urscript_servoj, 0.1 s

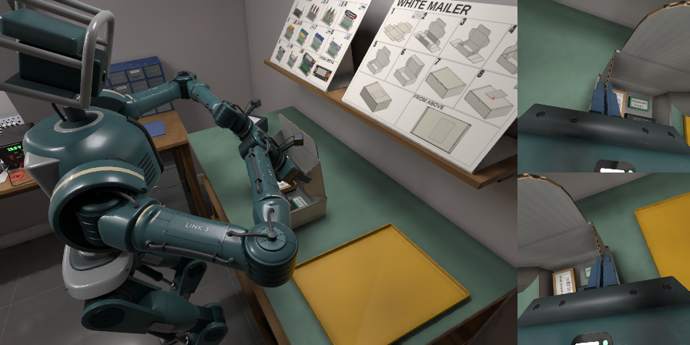R joints 82 43 -83 119 41 -84 80, 531 -145 178, 70 -3 -71, -6 -100 -2, 2. L joints 90 30 -93 114 44 -85 90, 528 75 177, 71 2 -71, 5 -100 2, 2. Torso joints 365. Base. Camera 179 -697 703, 28 74 -61, 91 -41 -8
servoj([1.4266, 0.7443, -1.4548, 2.0686, 0.7236, -1.4661, 1.3981]) # right
rq_move(250) # right
servoj([1.5656, 0.5195, -1.6153, 1.9815, 0.7617, -1.4888, 1.5687]) # left
rq_move(250) # left
set_torso([0.365])
set_base([0.000, 0.000, 0.0000])

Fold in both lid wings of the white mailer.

servoj([1.3450, 0.7820, -1.5274, 2.1925, 0.4367, -1.4824, 1.5374]) # right
rq_move(255) # right
servoj([1.5098, 0.5334, -1.6911, 2.1059, 0.5063, -1.5393, 1.7234]) # left
rq_move(254) # left
set_base([0.000, 0.000, 0.0004])
